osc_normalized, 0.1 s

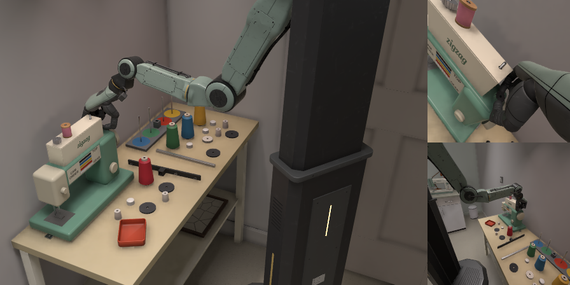R 559 392 220, 0 -1 -100, 56 83 0, 9, tips 22 36 128, 24 75 130, 8 54 76, -14 51 67. Base. Camera -918 764 1102, 74 -41 -54, -48 -88 0

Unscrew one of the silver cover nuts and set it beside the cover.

[0.000, 0.000, 0.000, 0.000, 0.000, 0.000, 1.00, 0.000, -0.031, 0.000, -0.006, 0.031, 0.013, 0.000, 0.000, 0.000, 0.000, 0.000, 0.000, 0.000, 0.000, 0.000]
